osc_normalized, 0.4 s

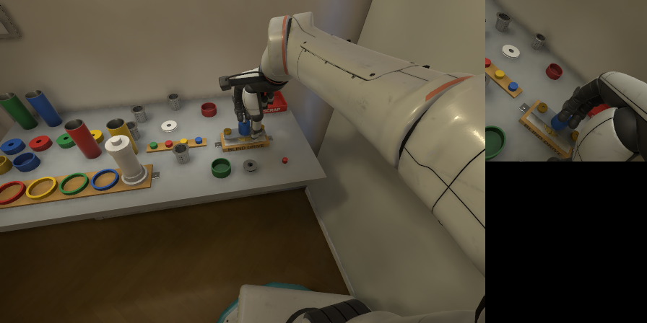R 529 196 146, 1 0 -100, 91 41 0, 60, tips 22 26 177, 34 106 178, 9 107 178, -14 57 92, -31 57 82. Base. Camera 19 164 556, 66 7 -74, 10 -100 0

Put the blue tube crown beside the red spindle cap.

[0.405, 0.100, -0.062, 0.000, 0.000, 0.000, 0.13, 0.000, 0.000, 0.000, 0.000, 0.000, 0.000, 0.000, 0.000, 0.000, 0.000, 0.000, 0.000, 0.003, -0.006, 0.014, 0.000, 0.000, 0.000]
